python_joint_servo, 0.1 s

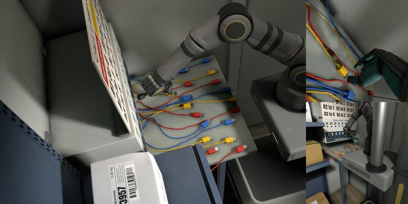R joints 32 50 25 86 -57 78 116, 447 -203 885, -26 6 -96, -25 -97 0, 14, tips 13 21 104, 13 58 105, 6 37 62. Torso joints 579. Base. Camera 509 484 1883, 2 -55 -84, -96 23 -17
arm.servo_j([0.550, 0.866, 0.428, 1.503, -0.990, 1.358, 2.023])
arm.gripper.move(0.014)
arm.move_thumb(0.013, 0.021, 0.104)
arm.move_index(0.013, 0.058, 0.105)
arm.move_middle(0.006, 0.037, 0.062)
torso.move(0.579)
base.move(0.000, 0.000, 0.000)

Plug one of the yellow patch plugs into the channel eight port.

arm.servo_j([0.551, 0.843, 0.435, 1.504, -1.009, 1.315, 2.088])
arm.move_thumb(0.013, 0.020, 0.104)
arm.move_index(0.012, 0.057, 0.105)
